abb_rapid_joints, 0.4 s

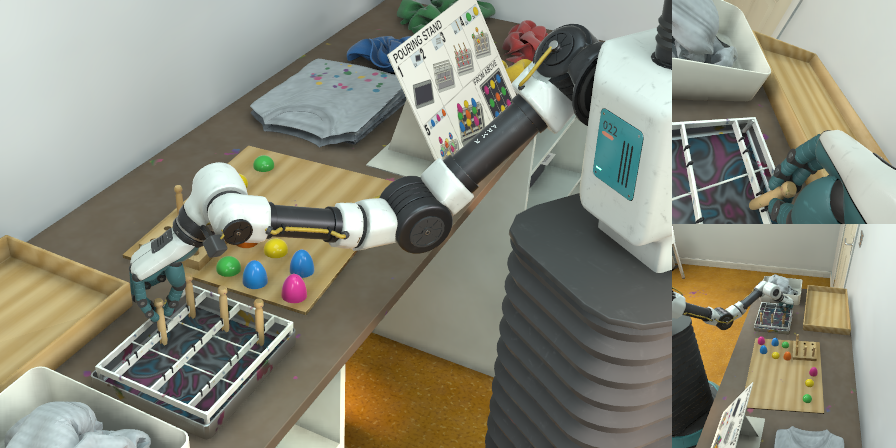R joints 45 7 66 -2 -71 11, 665 -308 86, 2 0 -100, 97 -23 2, 1, tips 15 37 123, 25 57 125, 6 49 123, -10 43 56, -22 42 51. Torso joints 340. Base. Camera 921 855 1025, -36 -75 -56, -90 43 0
MoveAbsJ [44.7,6.5,65.9,-1.7,-70.9,10.9], vmax, fine, tool0;
g_MoveTo 0.7;
Set_thumb [15.1,37.1,123.5];
Set_index [24.5,56.7,125.1];
Set_middle [6.3,49.1,123.2];
Set_ring [-10.4,43.1,55.5];
Set_little [-22.0,41.6,50.6];
Set_torso [339.6];
Set_base [0.0,0.0,0.0];

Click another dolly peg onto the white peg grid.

MoveAbsJ [45.1,6.6,67.3,-1.7,-73.1,10.7], vmax, fine, tool0;
g_MoveTo 18.6;
Set_thumb [15.2,26.0,123.8];
Set_index [24.9,67.6,125.1];
Set_middle [7.4,63.4,123.3];
Set_ring [-10.4,42.1,57.5];
Set_little [-22.1,40.6,51.6];
